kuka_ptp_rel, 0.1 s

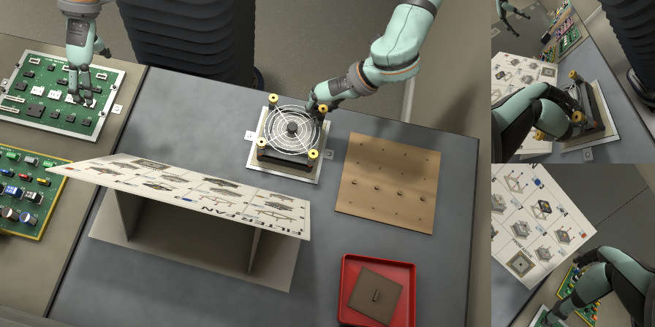R joints 122 25 -119 104 -126 59 -81, 462 16 245, 0 0 -100, 100 0 0, 81, tips 13 -10 103, 18 89 104, 3 90 105. L joints -1 76 -17 97 129 -67 -56, 336 417 95, 1 0 -100, -36 93 0, 12, tips 13 -26 104, 21 -52 105, 4 -50 105. Torso joints 375. Base. Camera 841 386 933, -38 -10 -92, -25 97 0

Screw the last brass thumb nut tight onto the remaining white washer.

R: PTP_REL {A1 0.04, A2 0.05, A3 0.00, A4 0.12, A5 -0.07, A6 0.02, A7 0.09}
L: PTP_REL {A1 5.67, A2 -1.84, A3 -3.43, A4 -3.75, A5 3.62, A6 -11.37, A7 -5.54}
L: GRIP(0.0)
